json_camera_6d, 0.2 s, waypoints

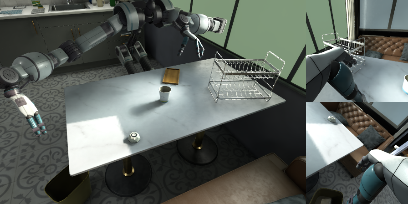R -564 113 865, -2 77 64, 68 48 -56, 98, tips 21 -1 153, 30 117 155, 6 117 155. L 242 -318 1194, -18 98 10, -83 -21 51, 119, tips 22 14 152, 30 -130 154, 6 -130 154. Camera 1436, 1 -78 -62
{"right": {"position": [-0.564, 0.113, 0.865], "rotation": [0.732, -0.422, 0.535, 0.681, 0.476, -0.557], "gripper": 0.098, "thumb": [0.021, -0.001, 0.153], "index": [0.030, 0.117, 0.155], "middle": [0.006, 0.117, 0.155]}, "left": {"position": [0.242, -0.318, 1.194], "rotation": [-0.519, -0.007, -0.855, -0.835, -0.210, 0.509], "gripper": 0.119, "thumb": [0.022, 0.014, 0.152], "index": [0.030, -0.130, 0.154], "middle": [0.006, -0.130, 0.154]}}

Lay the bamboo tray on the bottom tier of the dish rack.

{"right": {"position": [-0.527, 0.076, 0.853], "rotation": [0.650, -0.471, 0.596, 0.759, 0.419, -0.498], "gripper": 0.098, "thumb": [0.021, -0.001, 0.153], "index": [0.030, 0.117, 0.155], "middle": [0.006, 0.117, 0.155]}, "left": {"position": [0.207, -0.288, 1.225], "rotation": [-0.431, -0.122, -0.894, -0.880, -0.160, 0.446], "gripper": 0.119, "thumb": [0.022, 0.014, 0.152], "index": [0.030, -0.130, 0.154], "middle": [0.006, -0.130, 0.154]}}
